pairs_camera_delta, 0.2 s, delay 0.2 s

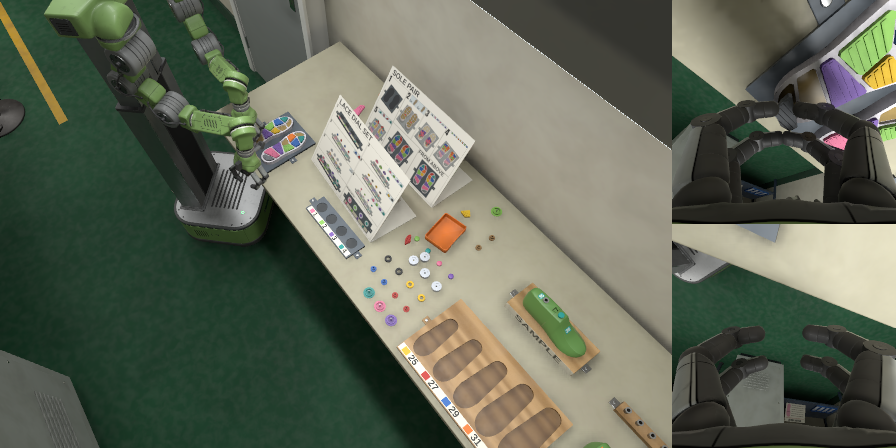R -308 -151 1850, -3 61 79, 84 45 -32, 36, tips 18 -26 131, 18 26 131, -18 26 130, -18 -26 131. L -333 -328 1979, 6 64 77, 99 3 -11, 12, tips 18 16 131, 18 -13 131, -18 -7 131, -18 5 131. Base. Camera 1593, -8 -47 -88

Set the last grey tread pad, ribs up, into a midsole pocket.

R: position x=+0 y=+0 z=+0 grip=+1 thumb thumb_x=+0 thumb_y=-1 thumb_z=+0 index index_x=+0 index_y=+0 index_z=+0 middle middle_x=+0 middle_y=+0 middle_z=+0 ring ring_x=+0 ring_y=+0 ring_z=+0 | L: position x=+3 y=-3 z=+6 rotation rx=+0.0 ry=+0.0 rz=-0.1 grip=-12 thumb thumb_x=+0 thumb_y=-4 thumb_z=-2 index index_x=+0 index_y=+5 index_z=-3 middle middle_x=+0 middle_y=+4 middle_z=-2 ring ring_x=+0 ring_y=-5 ring_z=-3 | base forward=+0 left=+0 turn_left=+0.0
